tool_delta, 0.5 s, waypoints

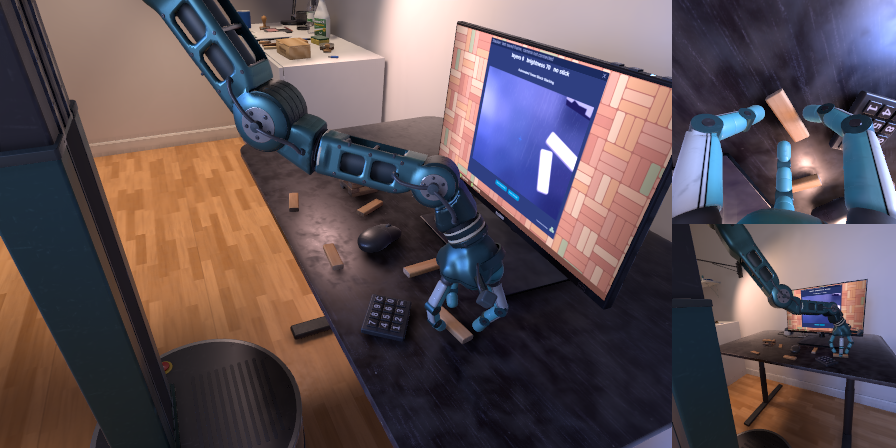R 203 517 515, -1 100 0, -86 -1 51, 52, tips 0 -35 152, 30 17 152, -30 17 152. Base. Camera 1282, 0 55 84, 100 0 0

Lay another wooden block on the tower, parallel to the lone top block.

R500500512500500500496t500502500i497498500m503498500 B500500500
